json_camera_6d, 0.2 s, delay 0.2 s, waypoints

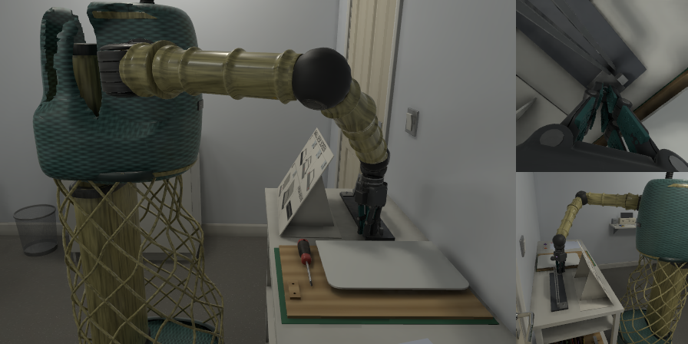R 338 176 1251, -1 96 29, 48 26 -84, 9. Base. Camera 568, 1 -95 -30
{"arm": {"position": [0.338, 0.176, 1.251], "rotation": [0.879, -0.133, 0.458, 0.477, 0.261, -0.839], "gripper": 0.009}, "base": [0.000, 0.000, 0.000]}

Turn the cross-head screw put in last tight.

{"arm": {"position": [0.336, 0.173, 1.265], "rotation": [0.953, 0.101, -0.286, -0.303, 0.273, -0.913], "gripper": 0.000}, "base": [0.000, 0.000, 0.001]}
